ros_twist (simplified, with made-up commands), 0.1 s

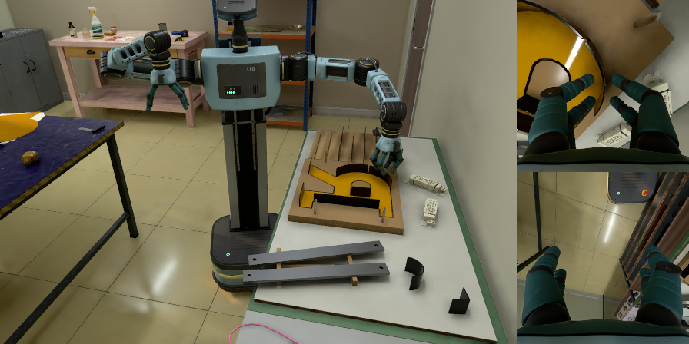R 337 -269 326, 0 0 -100, 0 100 0, 112, tips 19 -66 131, 19 66 131, -19 66 131, -19 -66 131. L 465 504 89, 0 0 -100, -30 95 0, 22, tips 18 19 131, 19 -19 131, -19 -18 131, -19 19 131. Base. Camera 1653 -3 794, -86 3 -50, 6 100 -3

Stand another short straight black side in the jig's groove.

right_twist: {linear: {x: 0.000, y: 0.000, z: 0.000}, angular: {x: 0.00, y: 0.00, z: 0.00}}
right_gripper: {position: 0.112}
right_thumb: {thumb_x: 0.000, thumb_y: 0.000, thumb_z: 0.000}
right_index: {index_x: 0.000, index_y: 0.000, index_z: 0.000}
right_middle: {middle_x: 0.000, middle_y: 0.000, middle_z: 0.000}
right_ring: {ring_x: 0.000, ring_y: 0.000, ring_z: 0.000}
left_twist: {linear: {x: -0.070, y: 0.039, z: 0.109}, angular: {x: 0.00, y: -0.01, z: -0.38}}
left_gripper: {position: 0.022}
left_thumb: {thumb_x: 0.000, thumb_y: 0.000, thumb_z: 0.000}
left_index: {index_x: 0.000, index_y: 0.000, index_z: 0.000}
left_middle: {middle_x: 0.000, middle_y: 0.000, middle_z: 0.000}
left_ring: {ring_x: 0.000, ring_y: 0.000, ring_z: 0.000}
cmd_vel: {linear: {x: 0.000, y: 0.000}, angular: {z: 0.00}}
